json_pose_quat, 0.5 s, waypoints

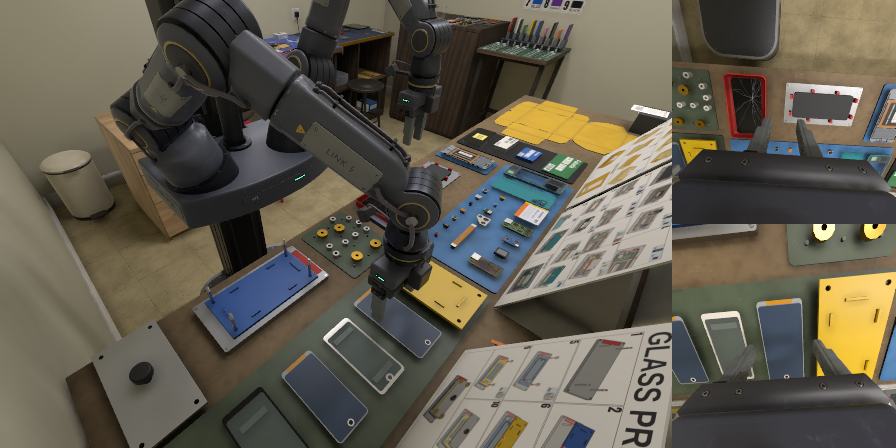R 585 -55 58, 0 1 -100, -1 100 1, 83. L 349 301 172, 0 0 -100, 1 100 0, 35. Base. Camera 755 -377 533, -54 54 -65, 70 72 1
{"right": {"position": [0.585, -0.055, 0.058], "rotation": [0.000, 0.005, -1.000, -0.003], "gripper": 0.083}, "left": {"position": [0.349, 0.301, 0.172], "rotation": [0.001, -0.005, -1.000, 0.001], "gripper": 0.035}, "base": [0.000, 0.000, 0.000]}

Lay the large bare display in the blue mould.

{"right": {"position": [0.581, -0.057, 0.024], "rotation": [-0.004, 0.006, -1.000, 0.010]}}
